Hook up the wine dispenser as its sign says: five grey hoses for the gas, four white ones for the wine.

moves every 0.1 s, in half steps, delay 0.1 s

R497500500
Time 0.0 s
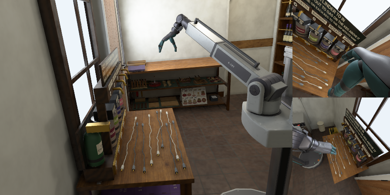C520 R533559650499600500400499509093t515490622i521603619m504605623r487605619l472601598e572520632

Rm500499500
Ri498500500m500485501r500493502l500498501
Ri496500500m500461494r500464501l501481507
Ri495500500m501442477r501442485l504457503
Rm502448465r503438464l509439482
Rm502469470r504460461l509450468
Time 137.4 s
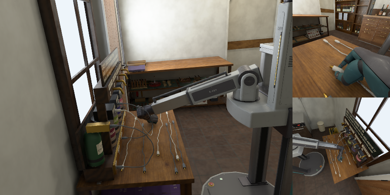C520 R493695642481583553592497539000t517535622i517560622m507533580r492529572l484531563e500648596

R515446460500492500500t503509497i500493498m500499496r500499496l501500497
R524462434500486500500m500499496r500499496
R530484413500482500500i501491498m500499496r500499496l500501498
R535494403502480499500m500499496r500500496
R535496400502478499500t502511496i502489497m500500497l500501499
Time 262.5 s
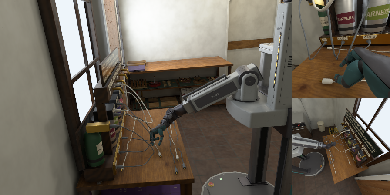C520 R499686543494568427400499507009t515527622i515568623m507535585r492532578l482532570e551642576

R506500516502506499500t501507498i501492499m500500499r500499498l501500499
R499496538500508497500t500502500i500498500m500501501r499500500l500500501
R493492559499512496500t500499500
R487488573498516494500t500497501m500502503l500500501
R486482576496518493500m499502503
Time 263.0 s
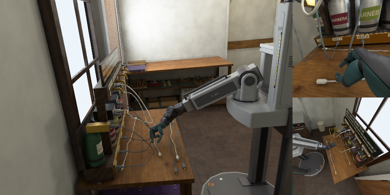C520 R499685551491568427401501513005t515530622i515567623m507535584r491532578l482532570e552641581

R489476576496518493500m499502504
R494470575496518493500i500498500m499503504
R497466572496518493500
R500464569496516493500i500497500
R500464564496516495500m500503503
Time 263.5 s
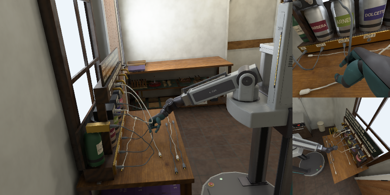C520 R496677572483565426405509530008t515529622i515568623m506536586r491532578l481532571e553634594

R501470552496514495500
R500480537497510497500i500496500
R499490517499504498500i500495499
Ri499494499
R501498502i499493499
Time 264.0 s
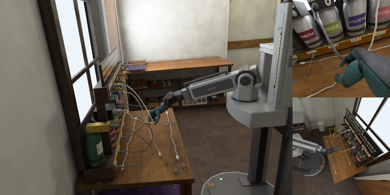C520 R496670584478564426409513539010t515528622i516569623m506537588r491532578l481532571e554628602

Ri499494499
Rt500496500i499498500m500501501
Rt500492500i499502500
Rt500489500i499507500
Rt500488500i499511500
Rt500491500i500512499m500499499
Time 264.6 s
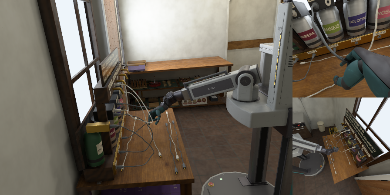C520 R496670584478564426409513538021t515520622i515573623m506539589r491532578l481532571e554628602

Ri500512499
Ri500510499m500496497
Ri499508499m500496496
R501498504500502500500i499507499m500495496
R502494514497504500500m500496495
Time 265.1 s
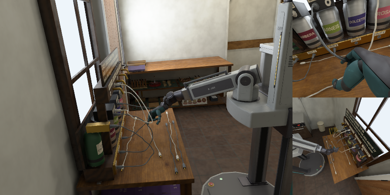C520 R496670584478564426409513539033t515513622i515583623m506539589r491532578l481532571e555628602

R503490521494506502500i499505499m499496495
R504488526493506504500
R508486527494506502500i498501499m499497497
R509484529495508504500i497498499
R509486529495508504500i498496500m500499499
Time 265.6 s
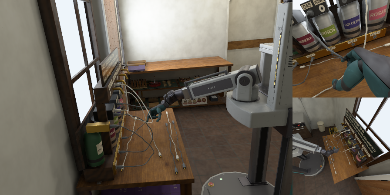C520 R497667590474559424410514542034t515513622i515589622m505534585r491532578l481532571e556627606

R505490524494508502500i500495501m501501502
R501492520494506502500i501496501
R499496508
Rm500502501
hold
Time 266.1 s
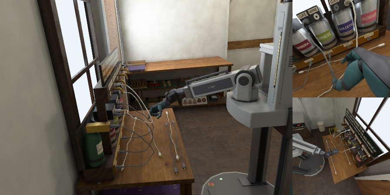C520 R498664595469556423412514546031t515513622i515583623m506535586r491532578l481532571e559627610

Rm500501501
B497500500
B486500500
B472500501
B461499503
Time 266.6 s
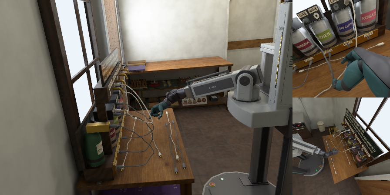C520 R502665595469556423412514546032t515513622i515583623m506536587r491532578l481532571e562627610

B459499503
B467500502
B483500501
hold
hold
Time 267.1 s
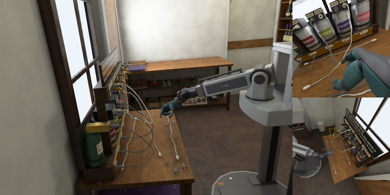C520 R519664594469556423412513545032t515513622i515583623m506536587r491532578l481532571e579627609

R498500501
hold
hold
hold
hold
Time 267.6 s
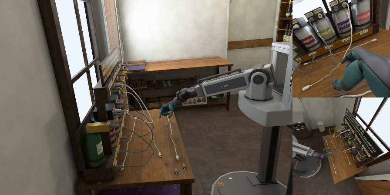C520 R518664594469556423412513545032t515513622i515583623m506536587r491532578l481532571e579627610

R497508481503494500500t500502500i500494501
R497516457508486501500t500505500i500490501
R493526434513478502500t500508500i500488500
R493532419514474504500t500510500i500493500
R492536409514472504500i500496500
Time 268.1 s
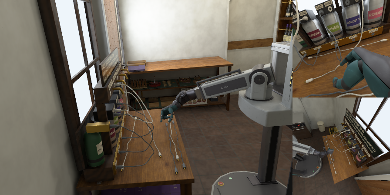C520 R518669583478561424407509534021t515518622i515573623m506536587r491532578l481532571e577628604

R488538404515470505500t500505500i500495500
R484540403517470507500t500502500
R482540404515472508500t500504500
R481540411512474508500t500503499i500496499
R478536421511478506500t501513496i502487497m500499497r501499497l501500498
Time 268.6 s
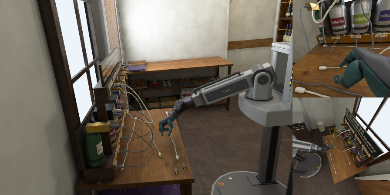C520 R515680557494571430400500509011t515526622i515567623m506536587r491532578l481532571e568635587

R481528439507482505500t500502500i500501500m499500500r500500499l501500500
R486520457504488505500t501507498i501496499m500500499r500499498l501500500
R492510478t501514495i502487496m500499497r500499496l501499498
Rt503526488i505472490m501498496l502499496
R498500501t503521490i504478491m500498496r500499496
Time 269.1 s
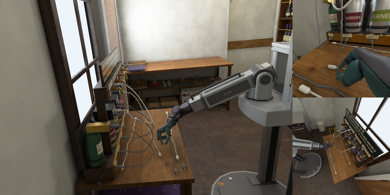C520 R512686544499574433400496497000t516540618i517554620m506535584r491531576l482531568e562641577

Rt499487505i498515504m500501503r500501503l500501502
Rt499486505i498516504m500501503r500501503
hold
Ri499507501m500501502r500500501l500501502
R491504492500498500500
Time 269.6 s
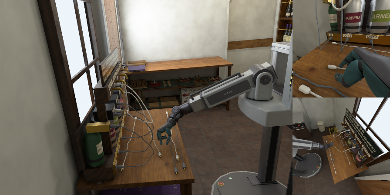C520 R512686544499574433400496497007t515529622i516566623m506535586r492531577l482532569e562641577

R483510480i499500500l500500502
R474518470
R469522461500498500500t500501500
R470528463
R477532470
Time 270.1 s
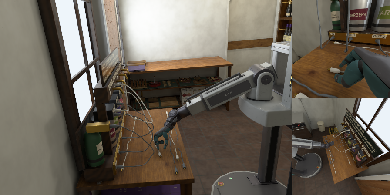C520 R506690536501574433400496495008t515528622i515567623m506536587r492531578l482532571e556644572

R486532481500500500500
R495530491
R499518498
R500508500t498499500
Rt496498500
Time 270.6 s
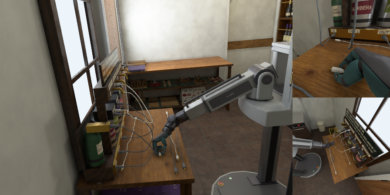C520 R504697533501574433400497495006t518530622i515567623m506536587r492531578l482532571e552650569

hold
Rt495497501
Rt494497501
Ri500498500
Rt496501501i501495500
Rt497502500i501495499
R497508500t497503500i501495499
R497510500t497503500i500496499
Ri499503501
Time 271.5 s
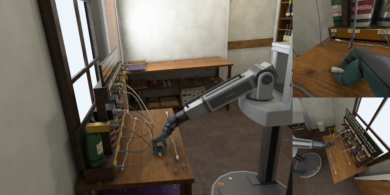C520 R504697533501574433400497495002t519532621i516561622m506536587r492531578l482532571e552650569

Rt495500500i499504501l501500500
Rt496507497i500497499m500499497r500499497l501500498
Rt497514495i502488497m500498496r500499496l502499496
Rt498516494i503486496m500498496r500499496
Ri502485496m500498496r500499496l502499496
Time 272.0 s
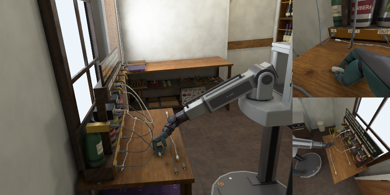C520 R504697533501574433400496495000t519535620i516561622m506535584r492530576l482531568e552651569

Rt498516494m500498496r500499496l502499496
R506490498m500499496r500499496
R514472495t499519494i503483495m500499496r500499496l501499496
R529450491502502499500t499515496i502487496m500499496r500499496l501500497
R542438482503506497500t499509498i501493498m500499496r500499496l500500497
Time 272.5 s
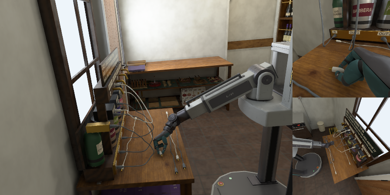C520 R506693532501575433400497495000t517536621i516561622m506533578r492529571l484530562e554648568

R544434475509514495500t499509497i501491498m501499496r500499496
R536434471516522491500t500511496i502489497m501499496r500499496l500500498
R511440467518526487500t500513495i502486496m500500496r500500496l500501498
R481448463518528487500t501515494i502484496
R471444461517530486500t501517493i502483495m500501498
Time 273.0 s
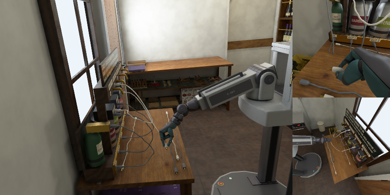C520 R514675524496582444401504513000t516536622i516562622m507532572r492528566l483530558e567628555

R479432460515530487500t502519492i503481494m500501498r500501497l500501499
R485422468512532489500
R487414479509536492500m500500499
R489412491505538493500
R492414499502536496500
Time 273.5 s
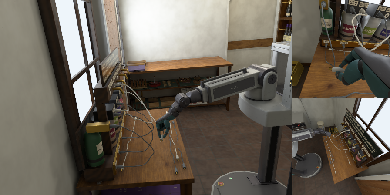C520 R509654516490589456410511543000t516536622i516561622m507533570r492529564l483531556e565607536

R494418508500536500500
R496422517500536503500
R495428525500536503500
R495434531498536504500
R481438530498536507500
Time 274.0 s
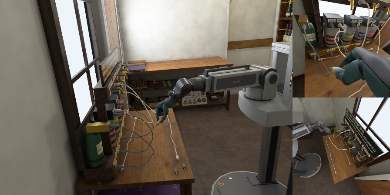C520 R507632519474589463430510571000t516536622i516561622m507533570r492529564l483531556e565588529

R464440526498536507500
R446442523499536508500
R433440521501536510500
R429440519502534509500
R428438518502534509500
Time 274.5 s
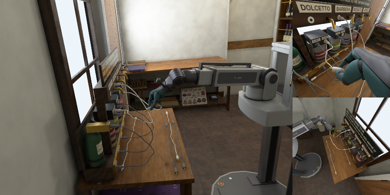C520 R494615526456586474458506590000t516536622i516561622m507533570r492529564l483531556e556576524

R429438516501536510500
R429438516504536510500
R428442515505532509500
R427448513502530509500
R431464512502522506500
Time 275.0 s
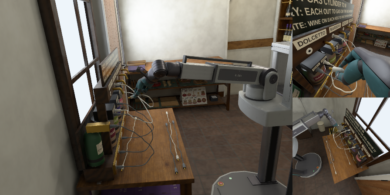C520 R473598531444582492489501599000t516536622i516561622m507533570r492529564l483531556e533564516

R436480508503512503500
R446492505t503517493i503483495l501500501
R456498504t502515494i502485496
R473500502t501510497i501492498
Rt501508497i501492498
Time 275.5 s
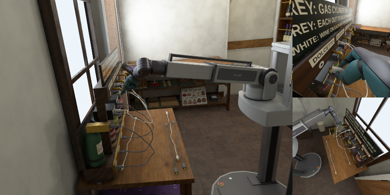C520 R458594532442582498497500600000t517536622i516562622m507533570r492529564l483531556e515559513

hold
hold
hold
hold
R500498503
hold
